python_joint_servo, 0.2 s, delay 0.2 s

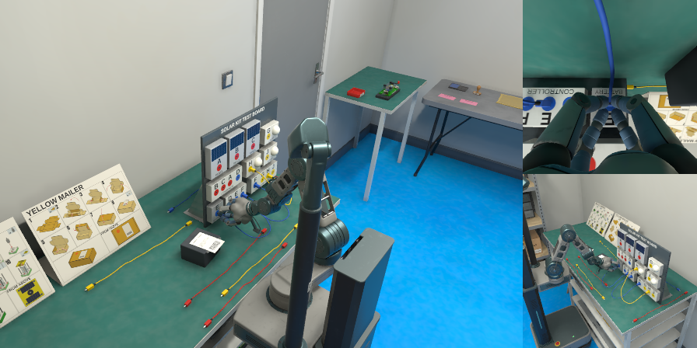R joints 101 -88 21 136 -14 -31 -60, 515 -197 83, 83 3 -56, 37 72 58, 12, tips 0 -15 159, 15 0 161, 0 16 158, -16 0 158. Torso joints 584. Base. Camera -444 914 1214, 49 -69 -53, -80 -60 4
arm.servo_j([1.755, -1.542, 0.370, 2.365, -0.236, -0.538, -1.052])
arm.gripper.move(0.012)
arm.move_thumb(0.000, -0.015, 0.159)
arm.move_index(0.015, 0.000, 0.161)
arm.move_middle(0.000, 0.016, 0.158)
arm.move_ring(-0.016, 0.000, 0.158)
torso.move(0.584)
base.move(0.000, 0.000, 0.000)

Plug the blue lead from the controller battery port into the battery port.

arm.servo_j([1.735, -1.534, 0.387, 2.341, -0.225, -0.542, -1.038])
arm.gripper.move(0.008)
arm.move_thumb(0.000, -0.011, 0.155)
arm.move_index(0.004, 0.000, 0.157)
arm.move_middle(0.000, 0.017, 0.158)
